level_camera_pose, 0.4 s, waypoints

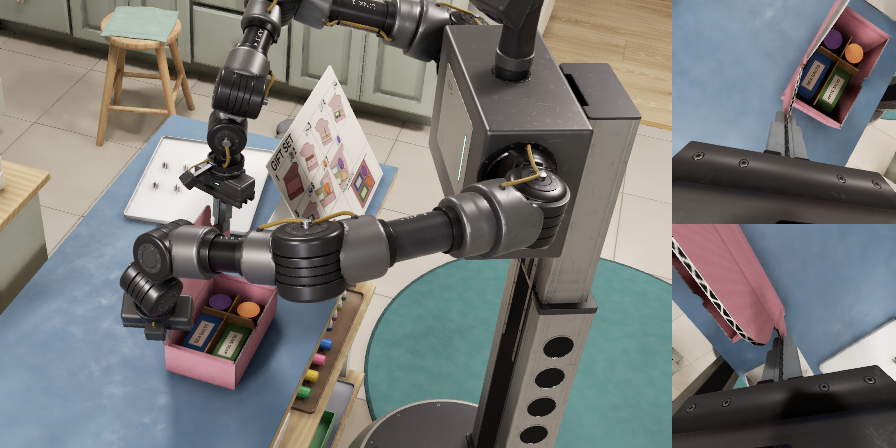R -135 1191 1465, -5 100 -6, -83 -1 56, 2. L -212 1217 1198, -1 91 42, 100 1 0, 2. Base. Camera 1365, 4 62 78, 100 -7 0
R466798616495600494417499556002 L447804550499591542600501500002 B500500500

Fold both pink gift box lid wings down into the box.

R468798614494600495439500579000 L451804550486590542595501531000
